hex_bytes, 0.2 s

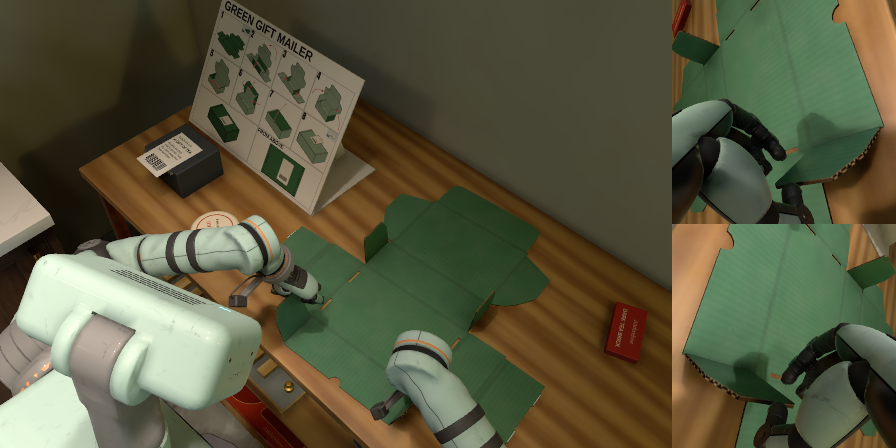R 124 983 490, 34 92 -16, -25 26 93, 11, tips 13 23 87, 15 56 91, 5 37 63. L -85 984 669, -22 92 32, -96 -26 11, 13, tips 12 -21 89, 14 -56 91, 5 -37 62. Base. Camera 1865, -1 76 65, 100 1 0

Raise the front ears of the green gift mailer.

8628C278B7C282881BF3080E80A7FE80080080080080080086A73E783850822806F3D80A7F27E9800800800800800800800800800
